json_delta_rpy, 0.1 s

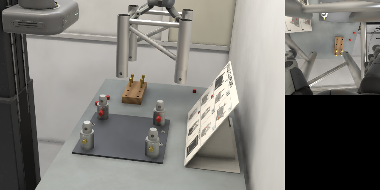R 472 231 364, -9 0 -100, -100 0 9, 152, tips 0 -117 158, 30 120 159, 0 119 160, -30 117 161. Base. Camera 629 -1359 775, -12 91 -41, 99 15 4

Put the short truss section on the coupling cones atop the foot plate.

{"arm": {"position": {"x": -9.8, "y": -17.1, "z": 0.2}}}
